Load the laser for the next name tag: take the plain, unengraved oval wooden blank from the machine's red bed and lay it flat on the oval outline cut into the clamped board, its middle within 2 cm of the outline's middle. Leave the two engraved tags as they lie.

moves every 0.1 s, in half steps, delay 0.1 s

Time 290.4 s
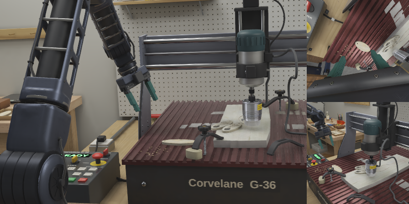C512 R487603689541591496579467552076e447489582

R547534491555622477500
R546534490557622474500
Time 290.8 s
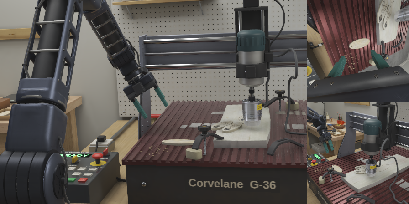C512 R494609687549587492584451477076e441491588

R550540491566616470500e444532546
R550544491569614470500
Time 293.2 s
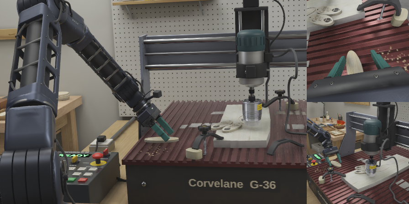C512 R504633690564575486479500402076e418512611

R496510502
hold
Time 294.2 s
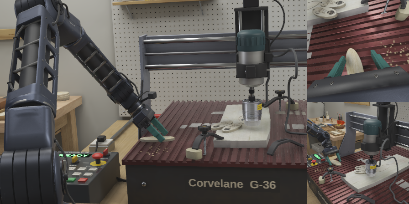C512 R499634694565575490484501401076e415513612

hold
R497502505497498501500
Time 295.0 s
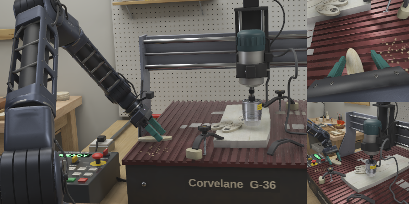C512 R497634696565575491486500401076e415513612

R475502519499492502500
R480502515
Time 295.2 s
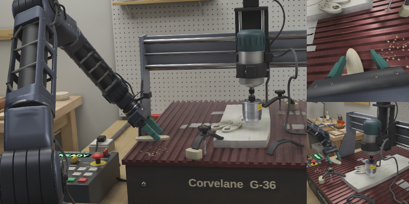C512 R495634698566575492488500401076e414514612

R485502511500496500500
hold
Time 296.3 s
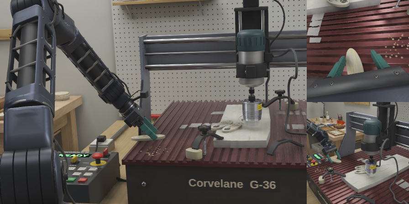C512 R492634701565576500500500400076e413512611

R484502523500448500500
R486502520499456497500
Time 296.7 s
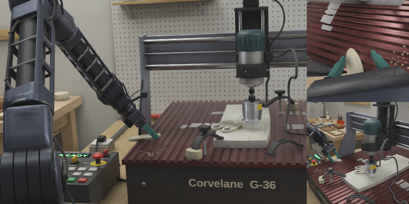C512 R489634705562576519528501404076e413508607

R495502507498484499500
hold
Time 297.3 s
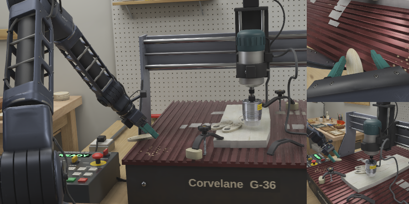C512 R488634706560575526539500408076e412507606

hold
R509502494
R516502487
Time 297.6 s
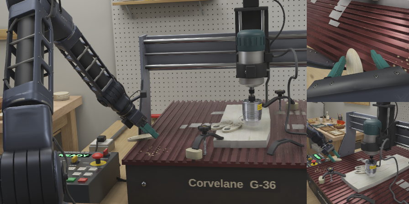C512 R488634707560575526540500408076e412507606

R527502478
R534502472
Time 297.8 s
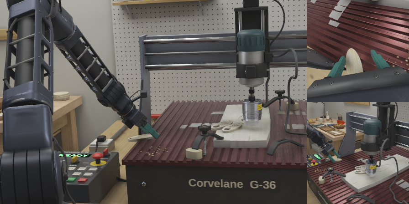C512 R490634705560575527540501408076e413506606

R535502473
R531500475
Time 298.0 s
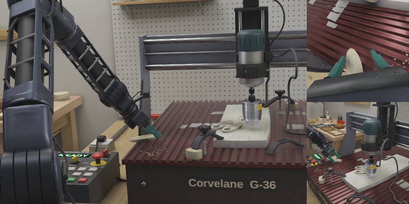C512 R492634703560575527540501408076e414506605

R522494481
R515486489
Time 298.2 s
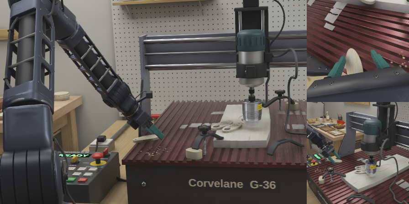C512 R494634702560575527540501408076e414506605

R508484496
hold
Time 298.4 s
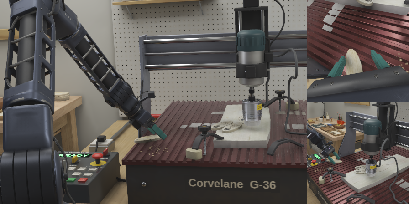C512 R496633701560575526540500408076e415504604

hold
hold
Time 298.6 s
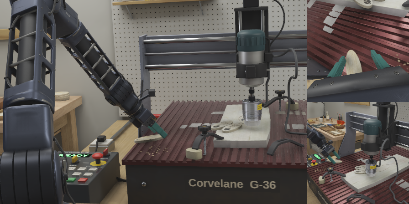C512 R496632700560575526540500408076e415504604

hold
R482502505500496500500
R466504508500494500500
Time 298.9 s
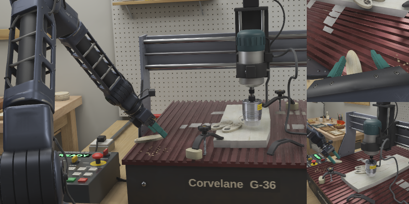C512 R496632700560575526540500408076e415504604

R454508510500492500500
R459512511
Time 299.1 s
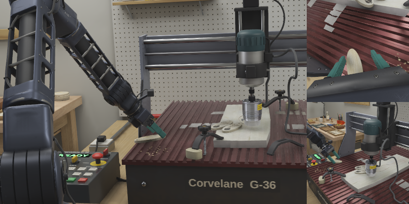C512 R494632701560575527541500409076e414504603

R471516507500496500500
R482516505
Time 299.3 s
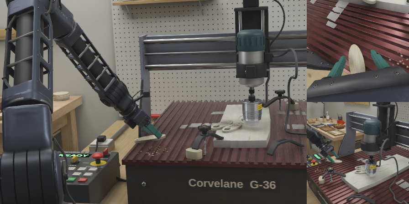C512 R490633702559575528543500410076e412504604

R492512502
hold
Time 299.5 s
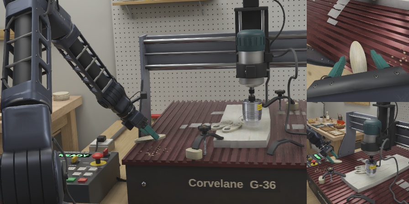C512 R488635702559575529544500410076e410505605

hold
hold
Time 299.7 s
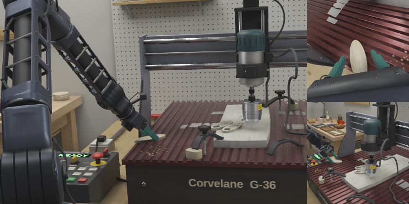C512 R488635703559575529544500410076e410506605

R500500500500500500462
hold
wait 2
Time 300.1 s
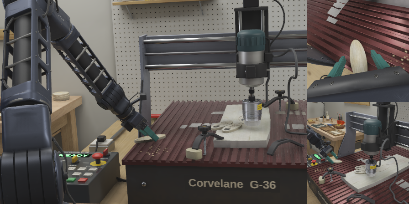C512 R488635703559575529544500410070e410506605

hold
hold
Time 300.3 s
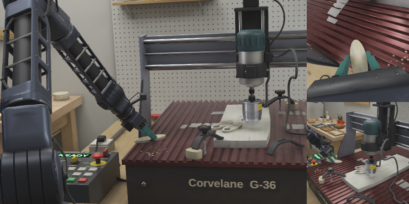C512 R488635703559575529544500410048e410506605

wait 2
R504478501498498499500
R511454502498494499500
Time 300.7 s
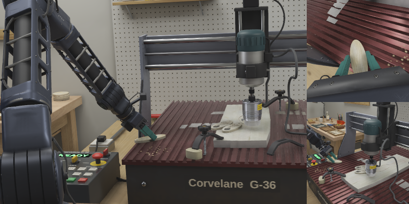C512 R488635703559575529544500410048e410506605

R530426509495486497500
R554414517492478494500
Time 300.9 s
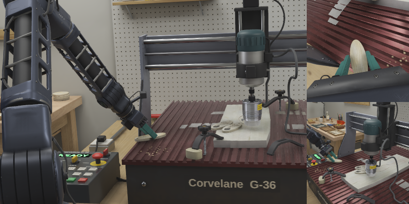C512 R488633703559575529545499411048e411504603

R587416528487468491500
R618428537485460487500
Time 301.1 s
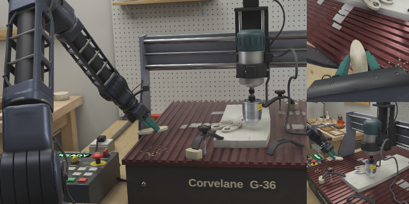C512 R492626704558575531550497413048e416500600

R640448543483456486500
R650464547484456484500
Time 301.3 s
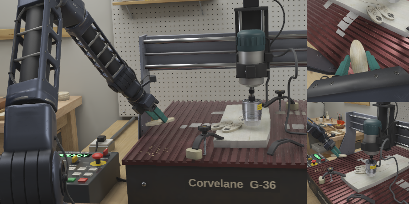C512 R501619707557575534558491419048e425498598

R654478547485456483500
R653490549487458484500
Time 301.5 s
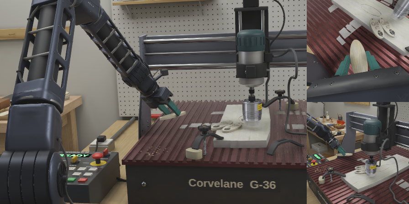C512 R516615712556574538570483430048e441500598

R656498549489462485500
R657504550489466485500
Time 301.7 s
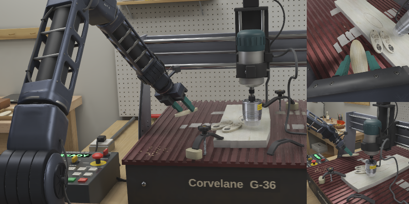C512 R526615715555573541575478438048e446501599

R656510551490468486500
R654514552492472487500
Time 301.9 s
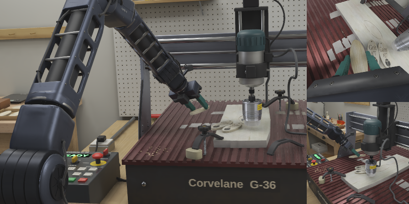C512 R542615720554572544581471449048e464508600

R649520551495476489500
R640524550497482491500
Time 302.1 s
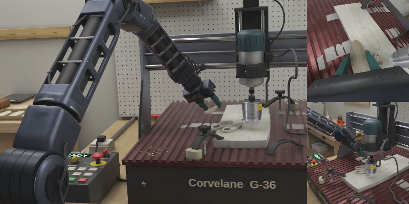C512 R551616723553572546583468454048e470511600

R625532544497488493500
R602536538499492494500
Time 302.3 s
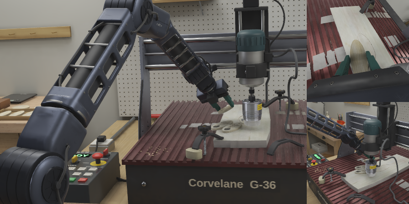C512 R564618727552571548585465460048e481519601

R575540529499494497500
R549538521
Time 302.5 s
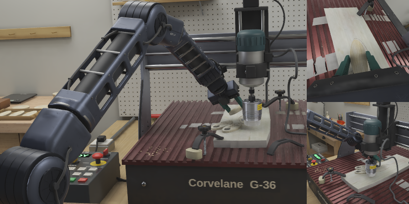C512 R573620731552571549585463462048e489527602

R527532514
R513522509
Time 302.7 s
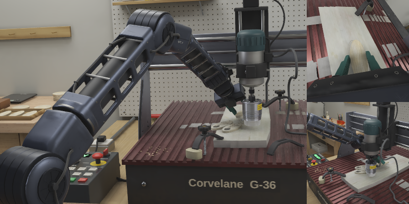C512 R579624733551570549586463464048e495534603

R506514502
R503506499
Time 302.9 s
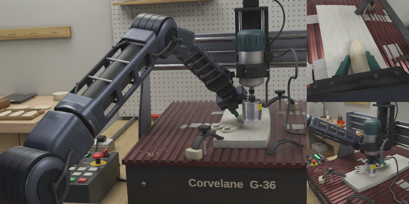C512 R580626734551570549586463464048e495535604

hold
hold
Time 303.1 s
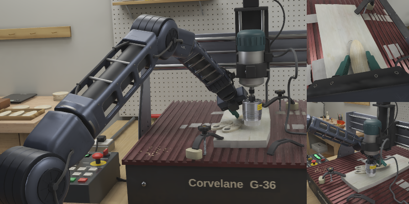C512 R580627734551570550586463464048e495535604

R500500500500500500511
hold
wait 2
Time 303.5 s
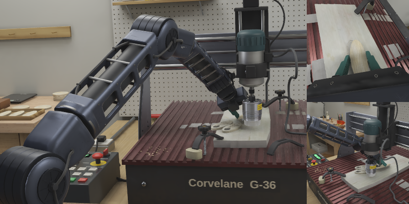C512 R580627734551570550586463464048e495535604

hold
hold
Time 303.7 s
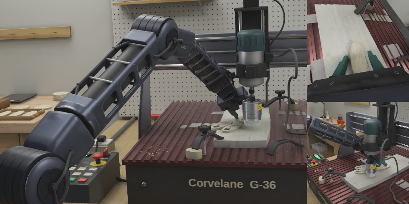C512 R580626734551570550585463464058e495535604

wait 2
R484486499500500500522
R467470495
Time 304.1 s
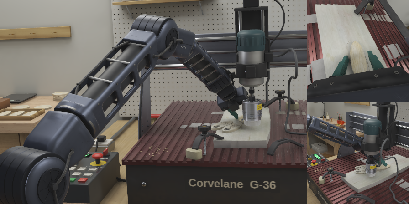C512 R580626734551570550585463464058e495535604

R441454484501502503500
R420448472503506507500
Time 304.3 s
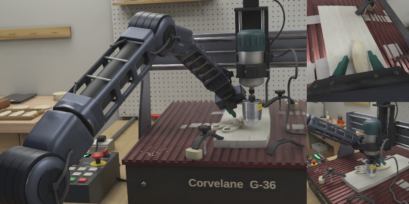C512 R577624733551570550585463464059e493533603

R399450460505512511500
R390454452508516517500e430404464
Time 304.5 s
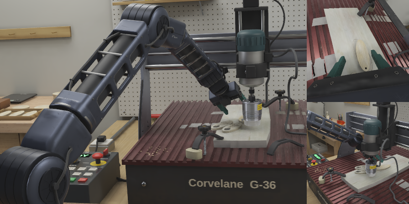C512 R570620731551570549586465462080e489527602

R385458445508520520500e432408458
R388462440509520523500e436412452
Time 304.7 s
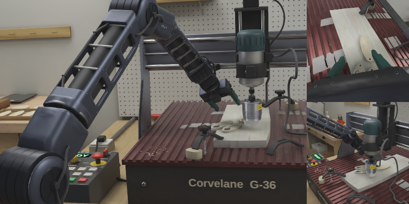C512 R559615725550572548585472455080e480515598

R391464440506518519500
R401466439506514516500
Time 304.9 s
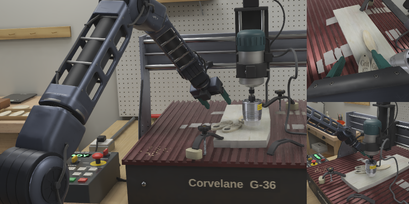C512 R551612722548573548584477451080e477511596

R414470446
R432476454501504506500
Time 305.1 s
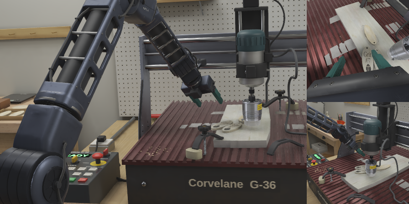C512 R543610717547574547583481448080e471504592

R457484471
R479492485499502502500
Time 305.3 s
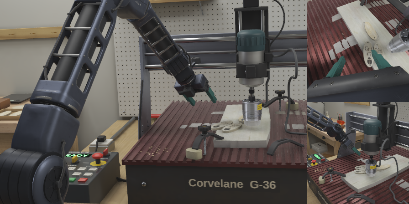C512 R538608713546575547583482447080e466499589

hold
hold
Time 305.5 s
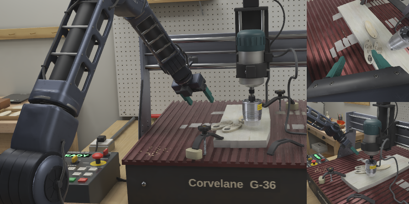C512 R536607712546575547583482446080e464497587

hold
hold
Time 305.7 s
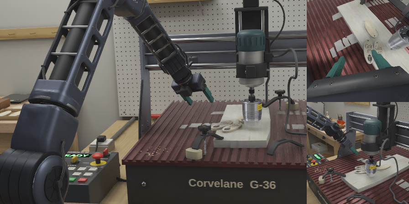C512 R536607712546575547582482446080e464497587

hold
hold
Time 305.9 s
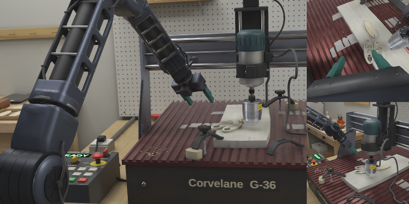C512 R536607712546575547582482446080e464497587

hold
hold
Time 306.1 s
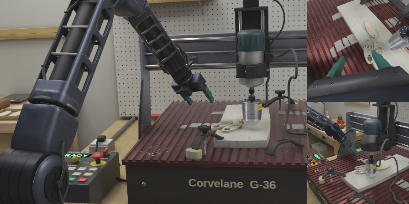C512 R536607712546575547582482446080e464498587

hold
hold
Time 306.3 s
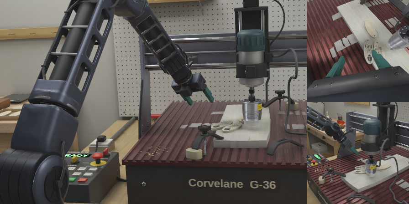C512 R536607712546575547582482446080e464498587

done
